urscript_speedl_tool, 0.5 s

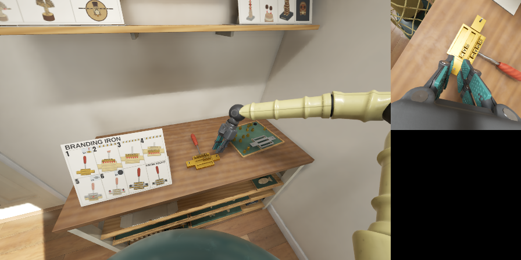R 133 564 512, -34 92 -20, -50 1 87, 19. Base. Camera 663, 0 64 77, 100 0 0

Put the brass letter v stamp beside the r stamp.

speedl(in_tool([-0.240, -0.074, -0.108, 0.33, 0.19, -0.65]), a=5)
rq_move(211)
set_base([0.000, 0.000, 0.002])
